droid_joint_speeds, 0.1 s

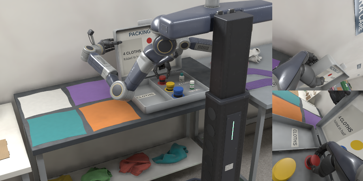R joints 30 47 -88 107 35 -68 22, 404 42 74, 0 1 -100, 64 77 1, 32, tips 15 21 124, 23 68 125, 6 67 125, -10 43 56, -22 42 51. L joints 65 43 -46 79 109 -73 29, 535 252 281, -2 -100 0, -99 2 17, 50, tips 15 -14 124, 21 -80 125, 4 -79 126, -13 -80 121, -27 -82 109. Torso joints 635. Base. Camera -1224 949 924, 81 -37 -45, -43 -90 -3

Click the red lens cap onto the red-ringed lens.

[0.01, -0.02, -0.02, -0.02, -0.02, 0.03, -0.01, 0.82, 0.000, 0.000, 0.000, 0.000, 0.000, 0.000, 0.000, 0.000, 0.000, 0.000, 0.000, 0.000, 0.000, 0.000, 0.000, 0.00, 0.00, 0.00, 0.00, 0.00, 0.00, 0.00, 0.48, 0.000, 0.000, 0.000, 0.000, 0.000, 0.000, 0.000, 0.000, 0.000, 0.000, 0.000, 0.000, 0.000, 0.000, 0.000, 0.000, 0.000, 0.000, 0.00]
